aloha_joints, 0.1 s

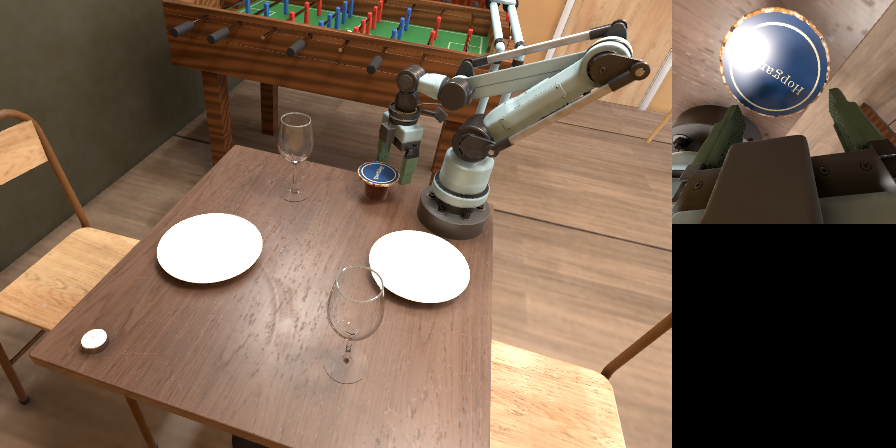R joints 16 -39 118 0 90 -57, 156 -45 73, 0 0 -100, 66 -76 0, 94. Camera 84 835 614, 17 -75 -64, -96 -28 8
[0.281, -0.682, 2.060, 0.000, 1.573, -0.995, 1.00]

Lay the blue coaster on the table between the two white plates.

[0.245, -0.630, 2.111, 0.000, 1.573, -0.968, 1.00]
